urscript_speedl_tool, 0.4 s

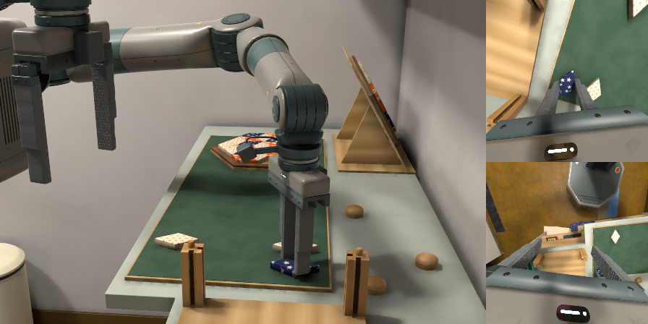R -216 237 722, 0 100 0, 37 0 93, 128. L 86 468 872, 0 100 1, -36 -1 93, 40. Base. Camera 500, 0 32 95, 100 0 0

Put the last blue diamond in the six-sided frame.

speedl(in_tool([0.000, 0.000, 0.000, 0.00, 0.00, 0.00]), a=5) # right
rq_move(0) # right
speedl(in_tool([-0.021, 0.053, -0.070, -0.01, 0.00, -0.09]), a=5) # left
rq_move(196) # left
set_base([0.000, 0.000, 0.000])
